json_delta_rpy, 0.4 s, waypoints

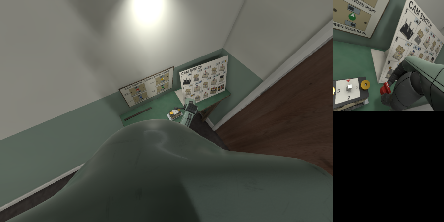R 507 -283 96, 1 -1 -100, 88 -47 1, 8, tips 19 38 148, 21 77 150, 8 52 79, -14 49 71. Camera 92 -14 965, 44 -10 -89, -22 -98 0

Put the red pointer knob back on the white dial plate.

{"arm": {"position": {"x": 2.1, "y": 70.5, "z": 26.9}, "rotation": {"roll": 0.1, "pitch": 0.2, "yaw": -1.5}, "grip": 0.00, "thumb": {"thumb_x": 2.0, "thumb_y": 14.0, "thumb_z": -4.0}, "index": {"index_x": 2.0, "index_y": -14.1, "index_z": -4.1}, "middle": {"middle_x": 0.0, "middle_y": 1.0, "middle_z": -3.0}, "ring": {"ring_x": 0.0, "ring_y": 2.6, "ring_z": -4.0}}}
